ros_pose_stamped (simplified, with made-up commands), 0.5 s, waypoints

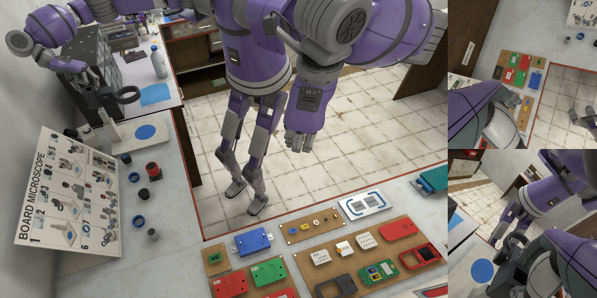R 469 -335 1054, 4 17 -98, -85 53 6, 32, tips 15 23 124, 26 70 126, 8 71 126, -10 43 56. L 298 411 1220, -60 -23 -77, -72 -27 64, 96, tips 15 12 123, 21 -106 124, 4 -106 125, -13 -107 122. Base. Camera 659 579 1584, -43 -48 -77, -68 73 -8
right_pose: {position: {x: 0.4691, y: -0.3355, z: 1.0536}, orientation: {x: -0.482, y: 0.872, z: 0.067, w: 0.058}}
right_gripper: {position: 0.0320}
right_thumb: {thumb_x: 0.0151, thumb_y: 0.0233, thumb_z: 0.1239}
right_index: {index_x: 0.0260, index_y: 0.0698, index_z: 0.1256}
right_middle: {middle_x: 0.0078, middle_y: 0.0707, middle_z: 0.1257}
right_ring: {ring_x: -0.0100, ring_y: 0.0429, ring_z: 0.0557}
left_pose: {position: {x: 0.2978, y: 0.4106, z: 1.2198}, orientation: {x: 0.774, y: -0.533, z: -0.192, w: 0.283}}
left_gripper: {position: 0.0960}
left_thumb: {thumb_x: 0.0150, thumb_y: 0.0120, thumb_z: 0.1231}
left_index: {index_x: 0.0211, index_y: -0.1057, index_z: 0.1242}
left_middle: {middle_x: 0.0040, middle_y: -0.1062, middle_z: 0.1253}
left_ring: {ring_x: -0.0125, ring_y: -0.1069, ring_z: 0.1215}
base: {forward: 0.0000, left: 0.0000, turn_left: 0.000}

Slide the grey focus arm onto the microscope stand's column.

right_pose: {position: {x: 0.4674, y: -0.3363, z: 1.0556}, orientation: {x: -0.481, y: 0.872, z: 0.070, w: 0.053}}
right_gripper: {position: 0.0172}
right_thumb: {thumb_x: 0.0201, thumb_y: 0.0671, thumb_z: 0.1041}
right_index: {index_x: 0.0206, index_y: 0.0454, index_z: 0.1173}
right_middle: {middle_x: 0.0054, middle_y: 0.0464, middle_z: 0.1140}
left_pose: {position: {x: 0.2975, y: 0.4109, z: 1.2198}, orientation: {x: 0.774, y: -0.533, z: -0.191, w: 0.283}}
